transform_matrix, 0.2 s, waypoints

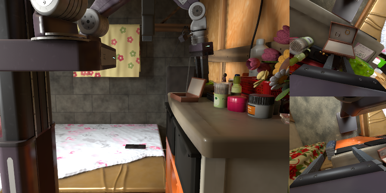R 284 -275 1213, 0 0 -100, 0 100 0, 110. L 514 100 1079, 13 3 -99, -23 97 0, 29. Camera 276 -770 1150, 0 99 -16, 100 0 0
right matrix: -1.000 0.000 -0.003 0.284 0.000 1.000 -0.001 -0.275 0.003 -0.001 -1.000 1.213; gripper: 0.110
left matrix: -0.965 -0.227 0.128 0.514 -0.225 0.974 0.029 0.100 -0.131 -0.001 -0.991 1.079; gripper: 0.029

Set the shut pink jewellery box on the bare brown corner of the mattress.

right matrix: -1.000 0.000 -0.001 0.284 0.000 1.000 -0.001 -0.275 0.001 -0.001 -1.000 1.213
left matrix: -0.969 -0.227 0.100 0.501 -0.226 0.974 0.025 0.097 -0.103 0.002 -0.995 1.087
